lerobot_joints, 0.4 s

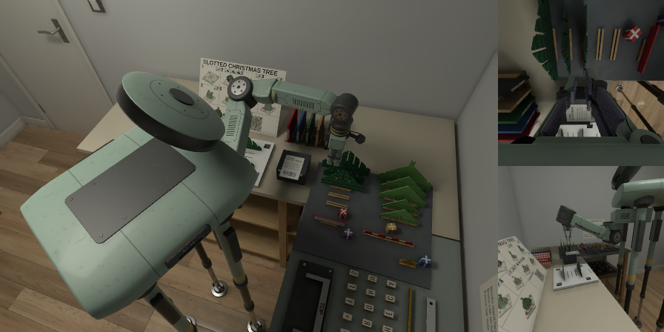R joints -39 112 75 112 64 95 -12, 612 -162 166, -1 1 -100, -91 -41 0, 14. Torso joints 606. Base. Camera -106 -533 1097, 41 49 -77, 70 -71 -9
{"j1.pos": -38.5, "j2.pos": 111.9, "j3.pos": 75.1, "j4.pos": 112.1, "j5.pos": 63.7, "j6.pos": 95.1, "j7.pos": -11.9, "grip.pos": 12, "t1.pos": 605.6, "forward.pos": 0.0, "left.pos": 0.0, "turn_left.pos": 0.0}

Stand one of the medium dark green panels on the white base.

{"j1.pos": -30.9, "j2.pos": 112.6, "j3.pos": 78.4, "j4.pos": 107.6, "j5.pos": 64.9, "j6.pos": 93.5, "j7.pos": -14.1, "grip.pos": 12, "t1.pos": 605.6, "forward.pos": -0.3, "left.pos": 0.2, "turn_left.pos": 0.0}
